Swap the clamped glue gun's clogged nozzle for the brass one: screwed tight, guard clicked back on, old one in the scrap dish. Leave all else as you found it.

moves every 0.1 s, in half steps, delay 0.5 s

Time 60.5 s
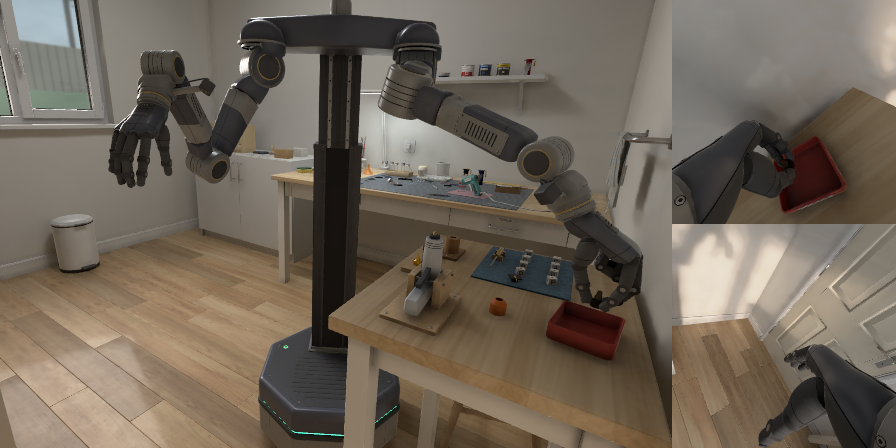C517 R412532432500600500495500400096t515488623i521606624m504606625r487607622l472604602e413536511 L605569383500600501423499564009t515465624i524441625m505442625r490457556l478458551e535489452

hold
Lt502490497i499507498m501503499
L501502501
L501510501
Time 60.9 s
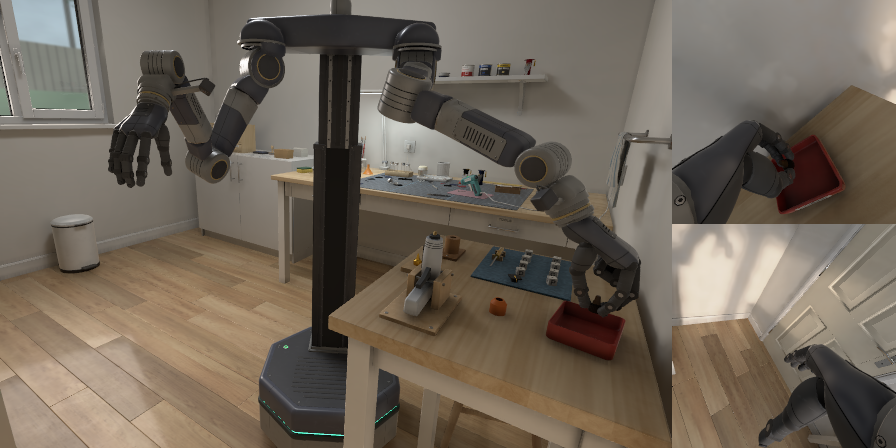C517 R412532432500600500495500400096t515488623i521606624m504606625r487607622l472604602e413536511 L605570382501600500423500564009t515466624i524441625m505442625r490457556l478458551e535491453

L501520504
L501532504
L500534503
L501526501e513512499
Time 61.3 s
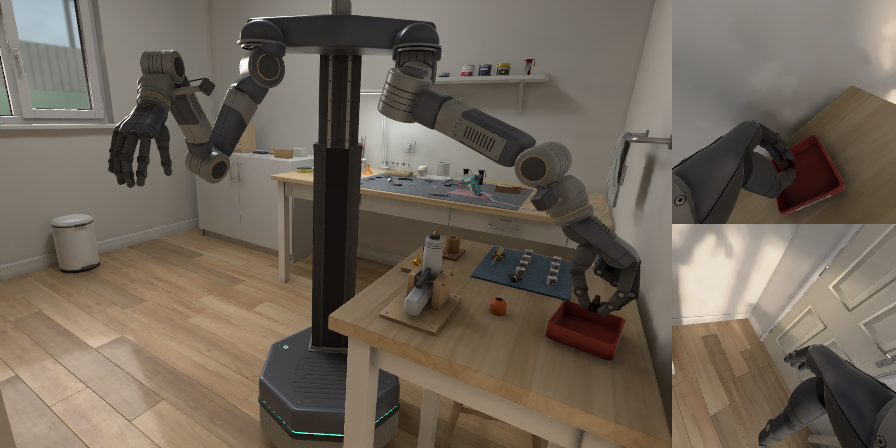C517 R412532432500600500495500400096t515488623i521606624m504606625r487607622l472604602e413536511 L605570382501600500423500564010t516466624i524441626m506442625r490457556l478458551e535491453

L501518501e510508499
L499512501e507512502
L500508503t501495499i499504499m500502500
L501502504500502500500t499500500i500501500m500501500
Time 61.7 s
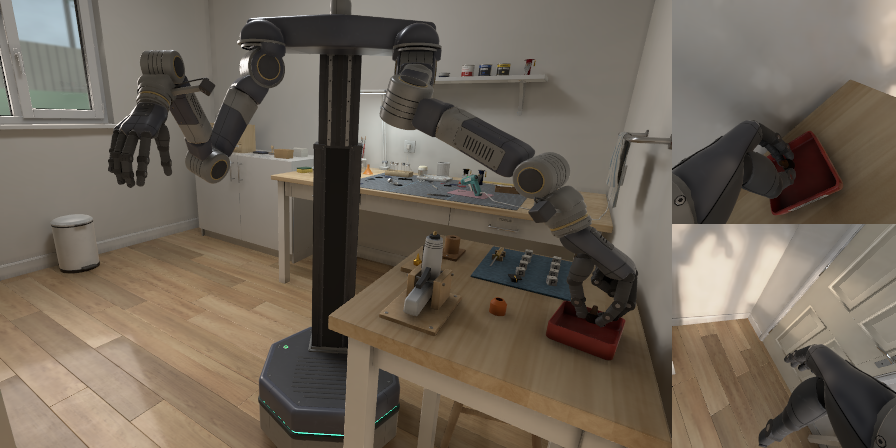C517 R412532432500600500495500400096t515488623i521606624m504606625r487607622l472604602e413536511 L605577382500600501423500564010t516466624i524441626m507441625r490457556l478458551e537496453

Lt500501500i500499500m500499500
Lt500502500i500497500m500497500
L501494501t500503500i500496500m500496500
L501490501500502500500t500505500i500493500m500493500r500501502l500501501
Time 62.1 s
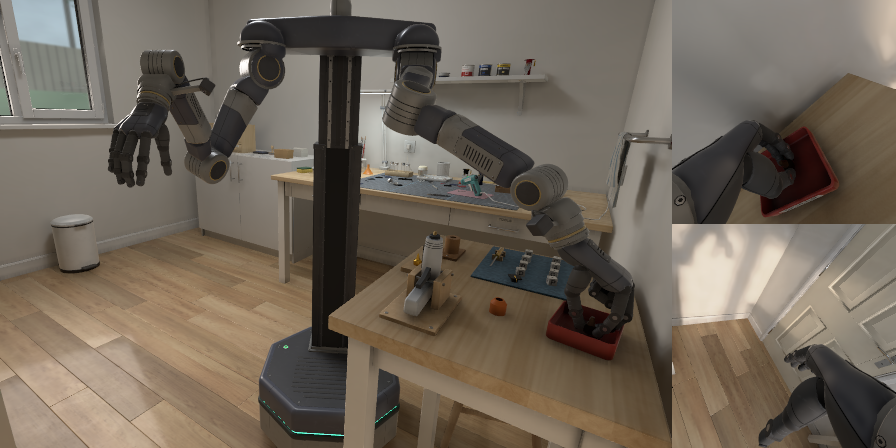C517 R412532432500600500495500400096t515488623i521606624m504606625r487607622l472604602e412536511 L605580382500600500423500564011t516467624i524441626m507441625r490457556l478458551e538497453

L500478503500504500500t500506500i500493500m500493500r500502504l500501504
L497462506499504501500t500503500r500501503l500501503
L490454513499504501500i500498499r500501506l501501505
L480456525500506500500r500501505
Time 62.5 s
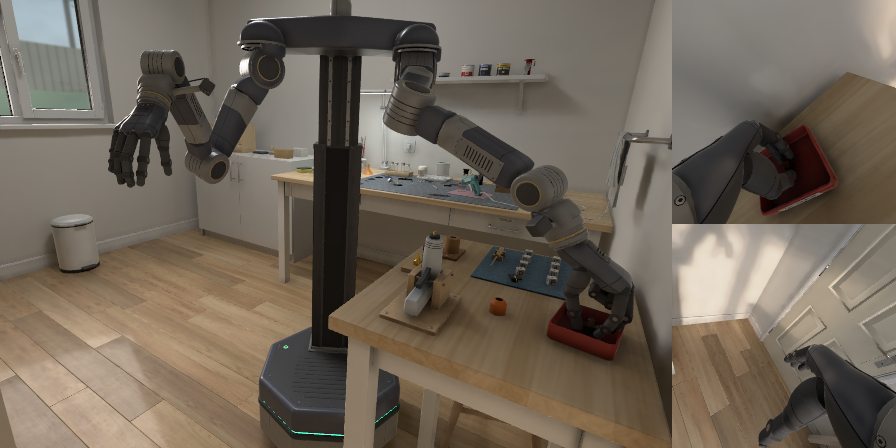C517 R412532432500600500495500400096t515488623i521606624m504606625r487607622l472604602e412537511 L605580382500600501424500565016t515469624i524438626m507439625r490457556l478458551e538497453

L467466541500506500500t500501500r500500503l500500503e456452504
L454480556500506500500r500500502l500500502e446452511
L445490570500506500500i500501500r500500502e435458522
L437492578501506501500e435464527
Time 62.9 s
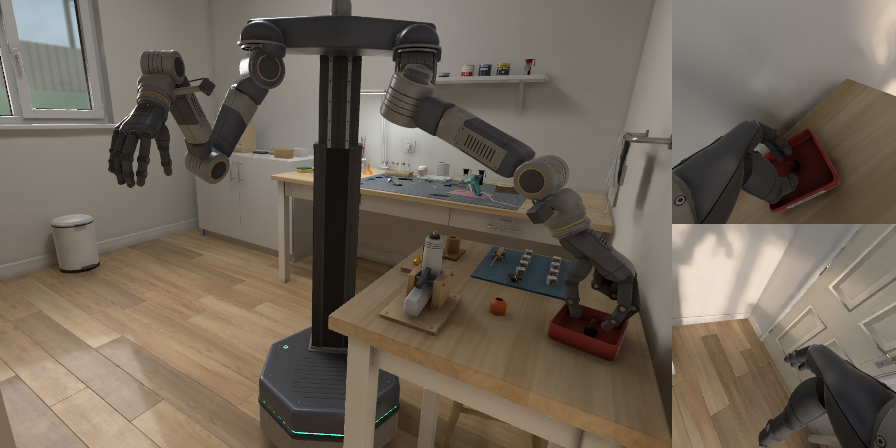C517 R412532432500600500495500400096t515488623i521606624m504606625r487607622l472604602e412536511 L604573383500600500426500567028t515474624i524431626m507432625r490459560l478460555e535491452

L434492581501506501500l501500501e432472536
L435494582501506499500r500501501e427486546
L435496582501506499500
L434494581501504501500
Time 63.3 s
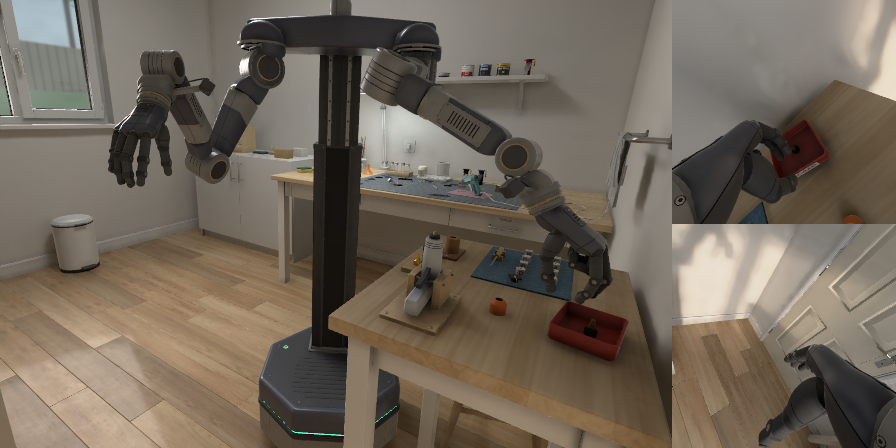C517 R412532432500600500495500400096t515488623i521606624m504606625r487607622l472604602e412537511 L594568395500600500429501570028t515475624i524431625m507432625r490459565l478460558e522480455

L435494582501504501500
L435496582501506501500
L435496580500506500500
L435494580500506500500e449488586
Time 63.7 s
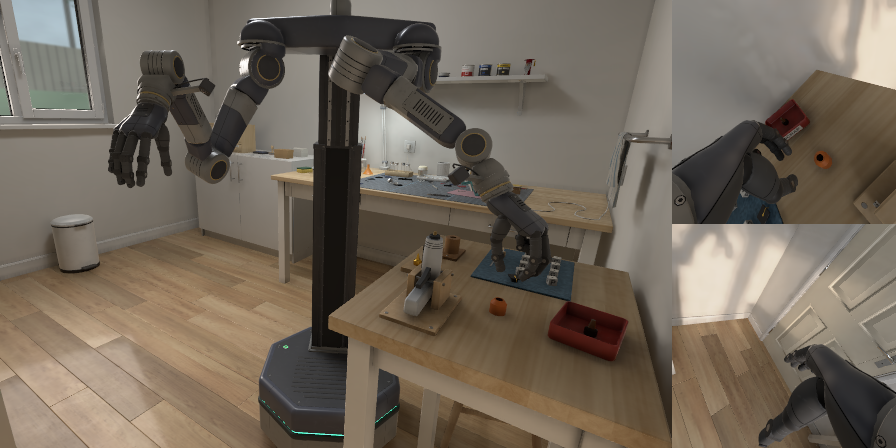C517 R411532432500600500495500400096t515488623i521606624m504606625r487607622l472604602e412537511 L579567412501600500432501573028t515475624i524432625m507432625r490460566l479460559e505477466

L438496577501506501500e455480586
L445498570501504501500
L457502556501504501500
L468508539501506501500
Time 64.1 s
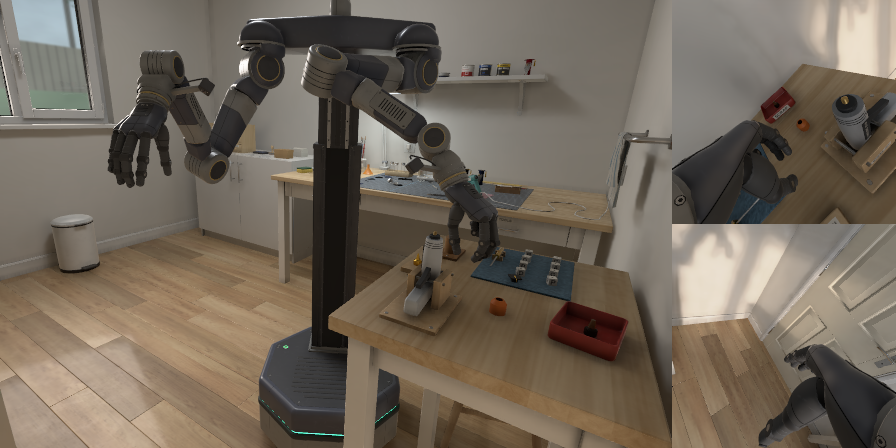C517 R411532432500600500495500400096t515488623i521606624m504606625r487607622l472604602e412536511 L564565429501600500435501576028t515475624i524432625m507432625r490460566l479460559e489478484

L481512524
L493510513500504500500
L500506506
hold
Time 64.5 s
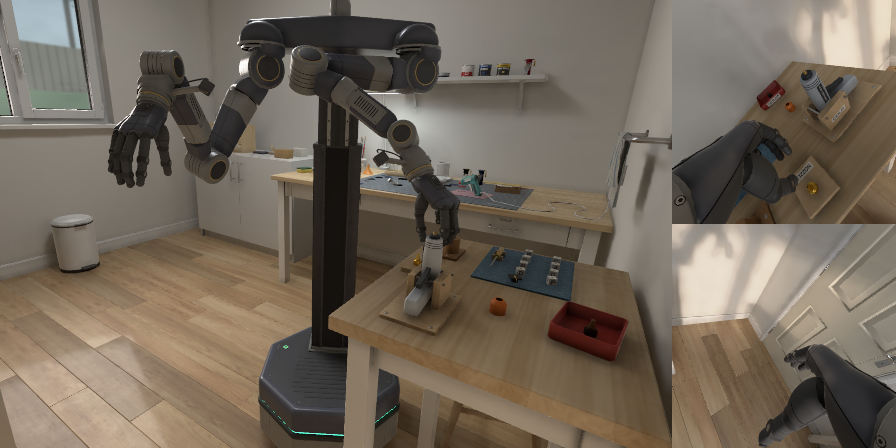C517 R411532432500600500495500400096t515488623i521606624m504606625r487607622l472604602e412536511 L552565444501600500438500578028t515475624i524432625m507432625r490460566l479460559e481475503

hold
L500508500
L500518500
L501532501
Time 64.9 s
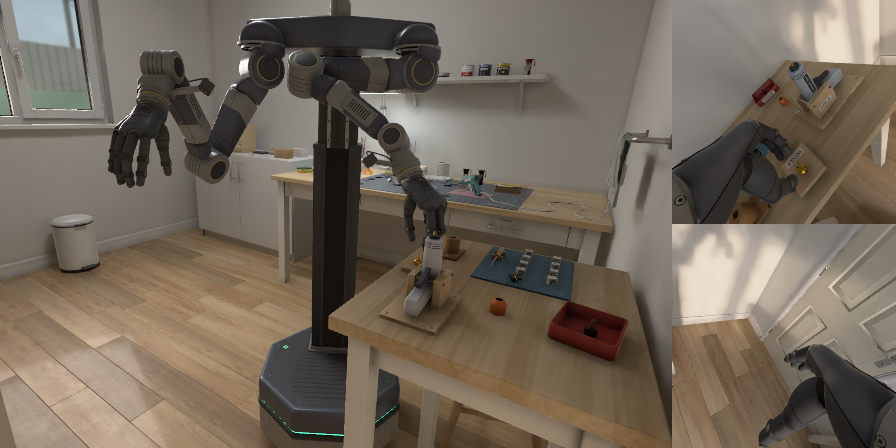C517 R411532432500600500495500400096t515488623i521606624m504606625r487607622l472604602e412536511 L549567448501600500440500580028t515475624i524432625m507432625r490460566l479460559e480478508

L503540503
L503536503
L501526501t500496500i500503500m500505500
L500520503i500504500
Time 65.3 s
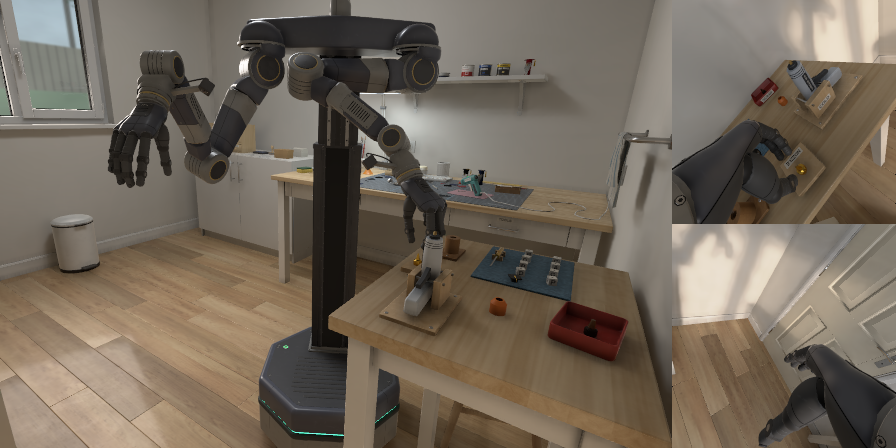C517 R411532432500600500495500400096t515488623i521606624m504606625r487607622l472604602e412536511 L549569447501600500440500580028t515475624i524432625m507432625r490460566l479460559e480480508

L501514501t500496500i500504500m500506499
Lt500496500i500504500m500506499
Lt500496500i500504500m500505500
Lt500496500i500504500m500504500
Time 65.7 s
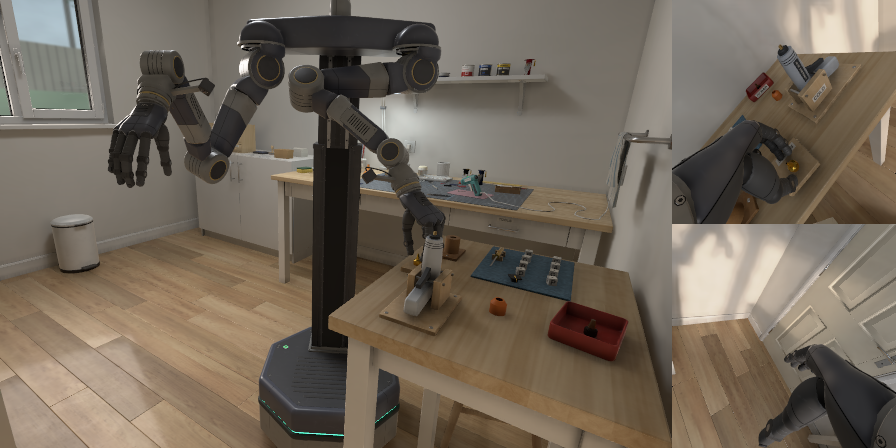C517 R411532432500600500495500400096t515488623i521606624m504606625r487607622l472604602e412536511 L549577447501600500440500580026t515474624i524433625m507433626r490460566l479460559e481487509

Lt500496500i500504500m500505500
Lt499500500i499500500m500501500
Lt500494498i499502499m499502499r500500499e501516516
Lt501487496i499505498m499505497r500500497l500500497e504536535
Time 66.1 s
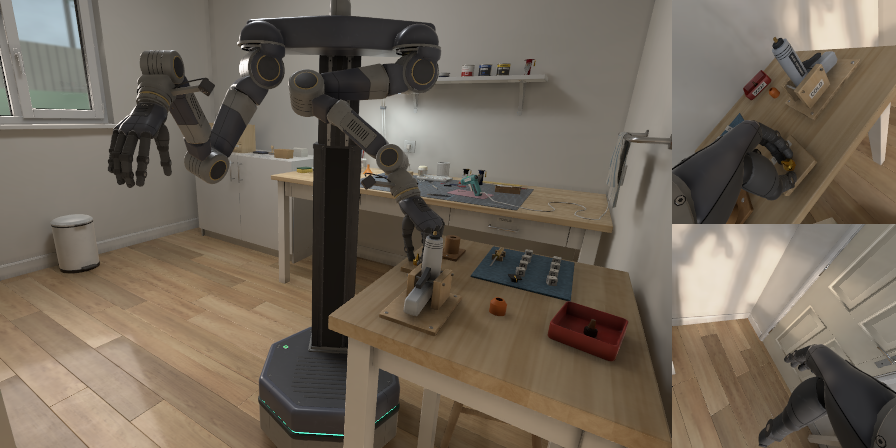C517 R411532432500600500495500400096t515488623i521606624m504606625r487607622l472604602e412536511 L549578447501600500440500580016t515469624i524438625m507440625r490460566l479460559e481489510

Lt502483494i499508497m499507496e508546543
Lr500500497e511548545
L503500503i498509497m500506497r500500497l501499498e516554548
Lm500506498r500500497l501499498e523556550
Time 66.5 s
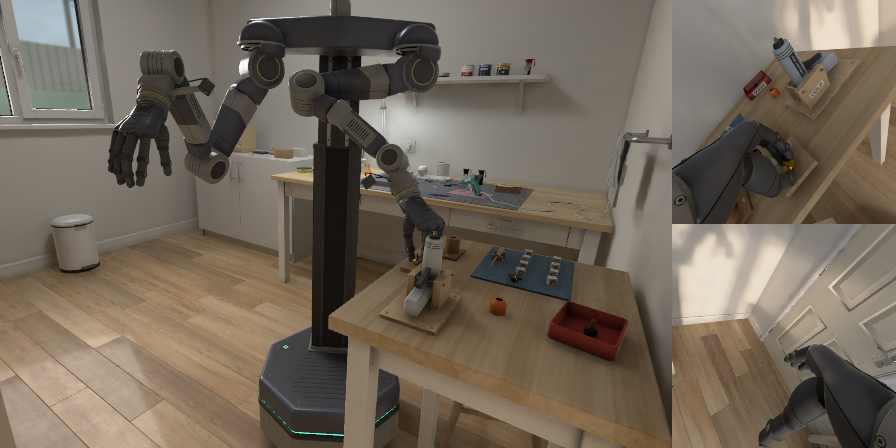C517 R411532432500600500495500400096t515488623i521606624m504606625r487607622l472604602e412536511 L549578447501600500440500580012t515468624i524440625m506442625r490460566l479460559e481490511

L501496501i498510497r500500497l500499498e519540537
L501490501500498500500r500500497l500500498e508516517
L501478501500494500500e496492501
L501468501500492500500r500499498l500499498e487474490
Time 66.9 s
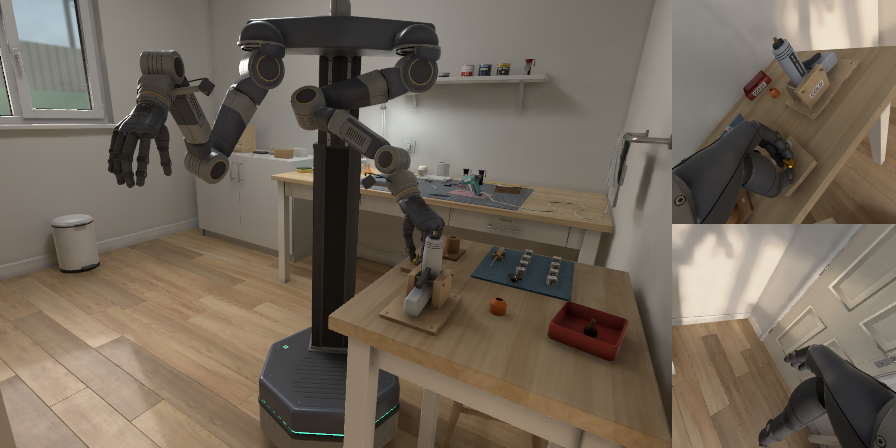C517 R411532432500600500495500400096t515488623i521606624m504606625r487607622l472604602e412537511 L549578447501600500440500580008t515465623i524439625m506444624r490460562l479460556e484501522

L501448501500492500500
L501428501500494500500
L501410501499494501500r499499499l500500499
L503398503499492501500
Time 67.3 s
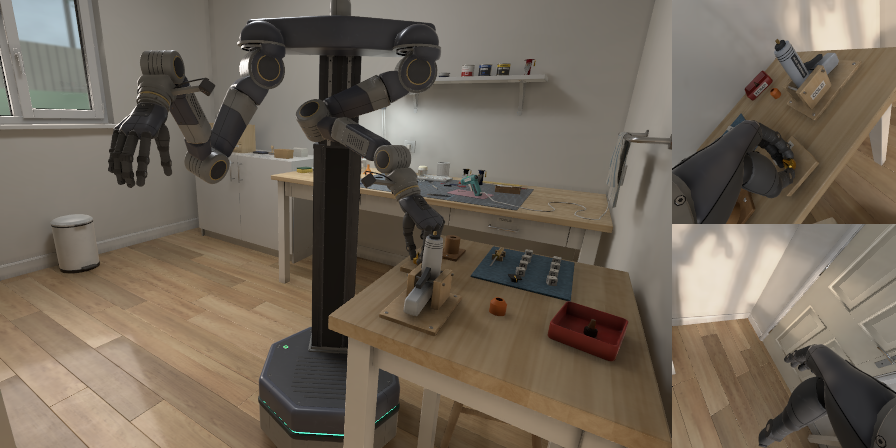C517 R411532432500600500495500400096t515488623i521606624m504606625r487607622l472604602e412536511 L549576448501600500438500579008t515465623i524439625m506444625r490460559l479459553e486505527

L503392503501502501500e489456497
L504392501501516501500t501487496r500498499e497492500
L503404497500518500500e503512494
L500418492e500498483
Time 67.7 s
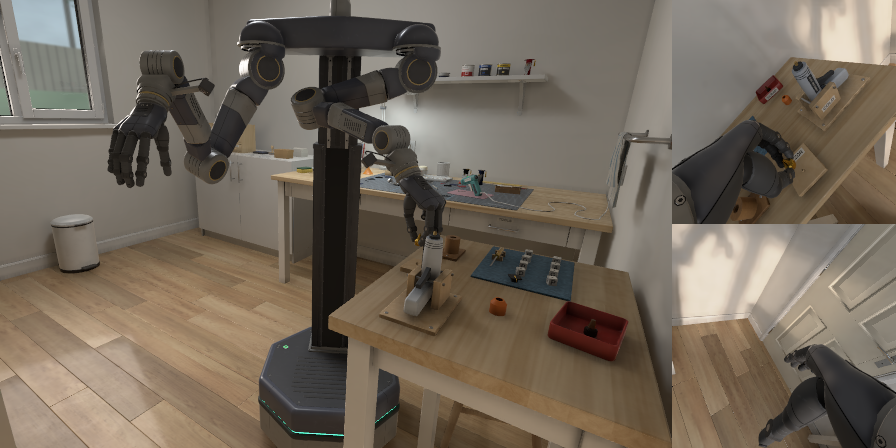C517 R411532432500600500495500400096t515488623i521606624m504606625r487607622l472604602e412537511 L549564447501600500435500576008t515465623i524439625m506444625r490459557l478458552e483498525

L498440475500508500500e496482465
L498462455500514500500e497482448
L495480432500506500500e504486435
L494494411500486500500e508492431
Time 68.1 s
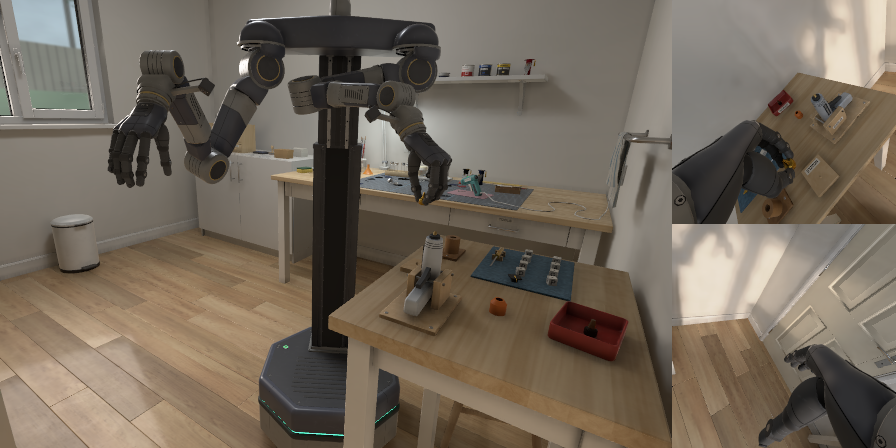C517 R411532432500600500495500400096t515488623i521606624m504606625r487607622l472604602e412536511 L549540447500600500438500579008t515465623i524440625m506444625r490458556l478458551e480489524

L493500401500476500500
L493500398499474501500
L494506411499468501500
L497516431499464499500
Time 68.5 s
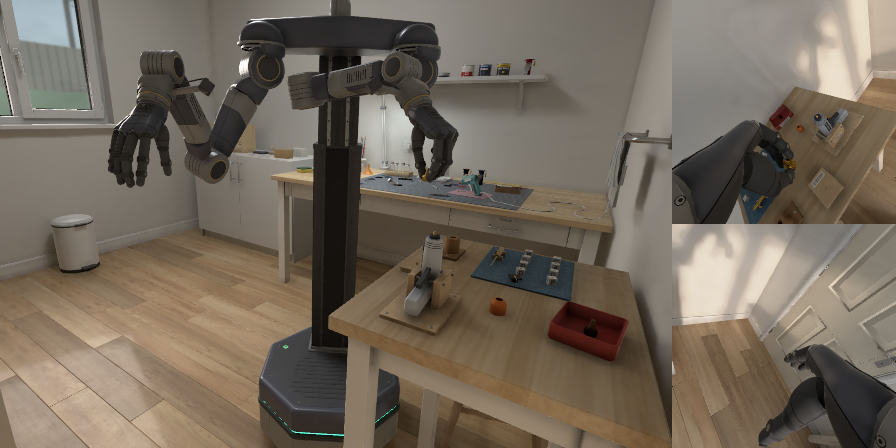C517 R411532432500600500495500400096t515488623i521606624m504606625r487607622l472604602e412536511 L548529440501600500445500583008t514465624i524440625m506444625r490457556l478458551e480487517

L498532452499472499500e519522465
L499550473499482501500t503486495i497510496m500505498e514524480
L500554489499490501500e511528492
L501548499497492500500e508528500
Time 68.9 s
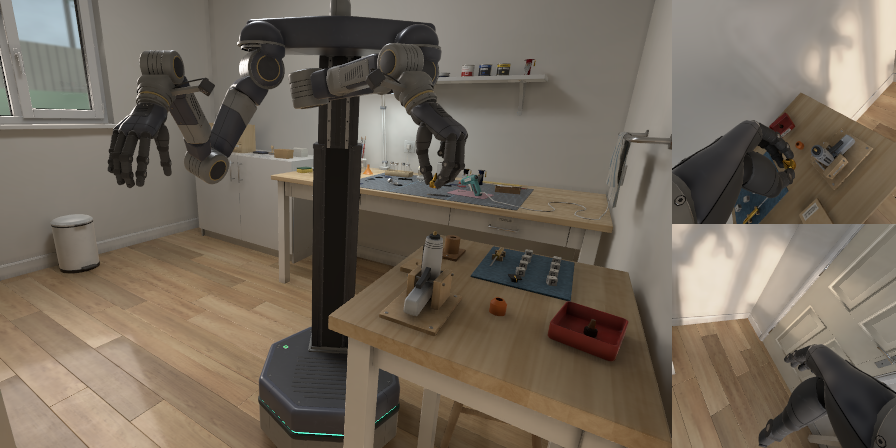C517 R411532432500600500495500400096t515488623i521606624m504606625r487607622l472604602e412537511 L546529418500600501431499572008t514465624i524440625m506444625r490457556l478458551e483486501

L503534503499494501500
L501518501499496501500
L501508501
hold
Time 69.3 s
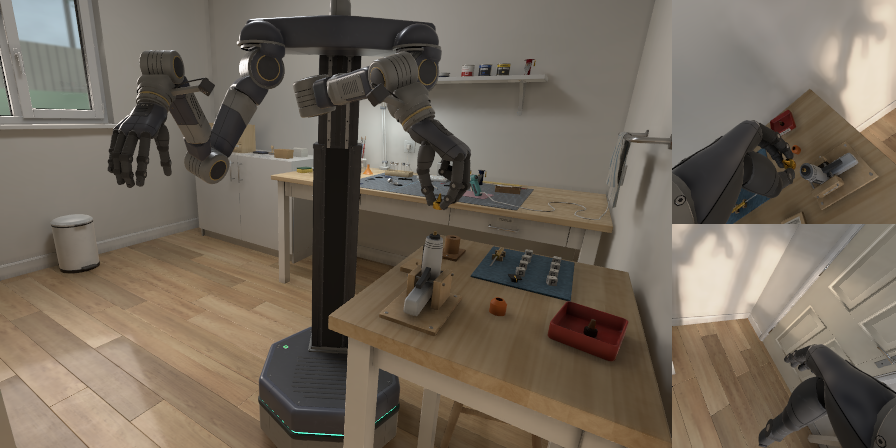C517 R411532432500600500495500400096t515488623i521606624m504606625r487607622l472604602e412536511 L545539408500600501418500558008t515465624i523440625m506444625r490457556l478458551e488493493

L503500503500500500500
hold
Lt501486495i499511496m500504498
L501498501
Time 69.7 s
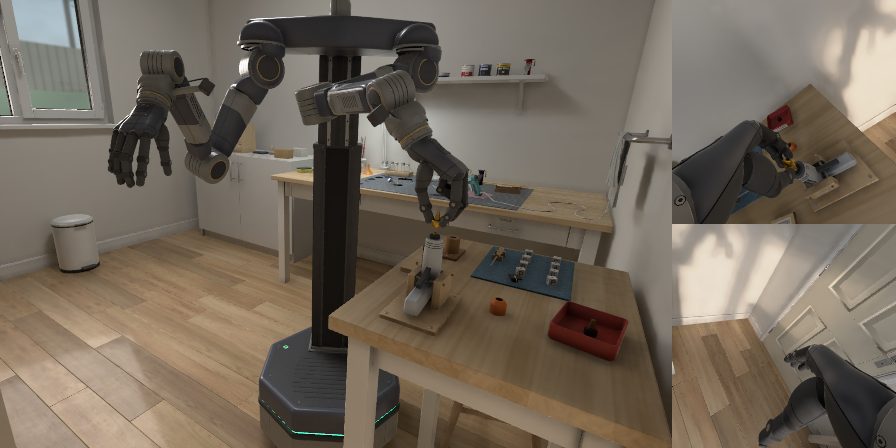C517 R411532432500600500495500400096t515488623i521606624m504606625r487607622l472604602e412536511 L545544408500600500416500555008t515465624i523440625m506445625r490457556l478458551e488495493

L501500501
L503504503
L504510504
L504510504
L503510503
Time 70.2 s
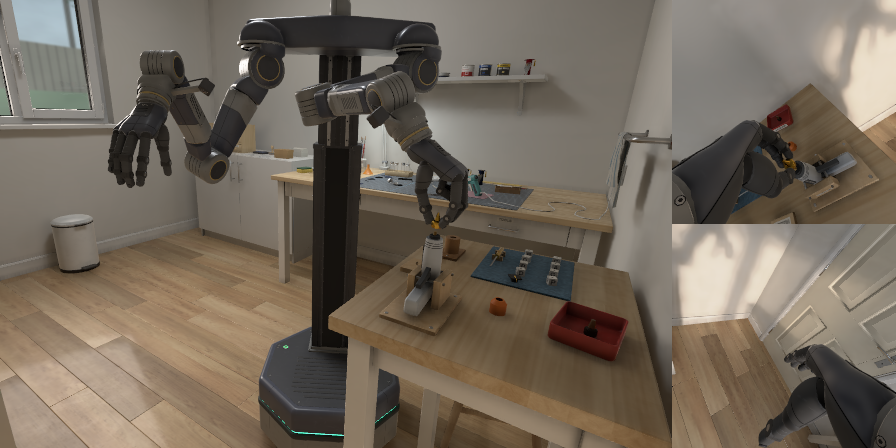C517 R411532432500600500495500400096t515488623i521606624m504606625r487607622l472604602e412536511 L545544408500600500416500554008t515465623i524440625m506444625r490457556l478458551e489496493

L501510501
L501508501500506500500
L501506501500528500500
L501502501500550500500
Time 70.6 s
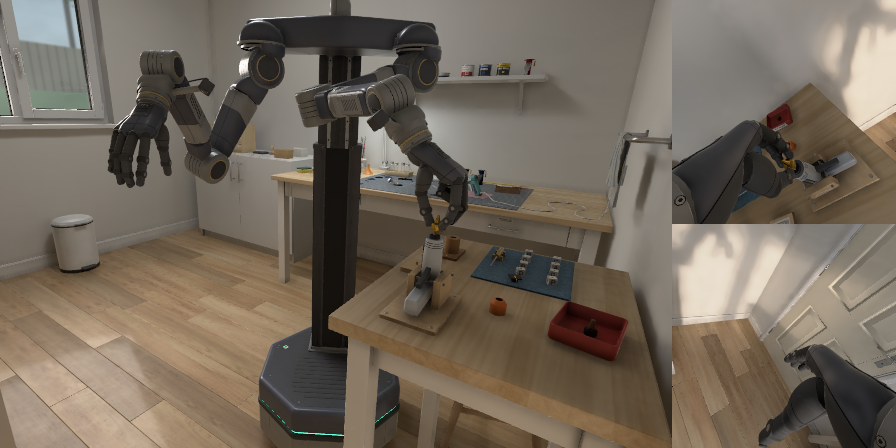C517 R411532432500600500495500400096t515488623i521606624m504606625r487607622l472604602e412536511 L546546408500600500416500555008t514465623i524440625m506444625r490457556l478458551e489497494

L501502501501566501500t504484495
L501502501501574501500e506502489
L501500501499578501500
L501500501499584501500
